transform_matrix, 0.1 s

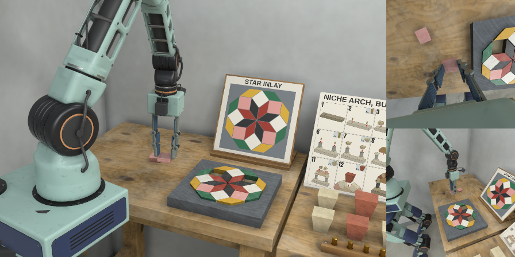R 456 65 91, 0 1 -100, 32 -95 -1, 40. Base. Camera -520 -667 652, 78 51 -37, 55 -83 2
matrix: 0.949 0.317 -0.005 0.456 0.317 -0.949 0.007 0.065 -0.002 -0.008 -1.000 0.091; gripper: 0.040
base: 0.000 0.000 0.000

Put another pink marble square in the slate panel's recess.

matrix: 0.959 0.284 -0.001 0.473 0.284 -0.959 0.001 0.021 -0.001 -0.002 -1.000 0.091; gripper: 0.037
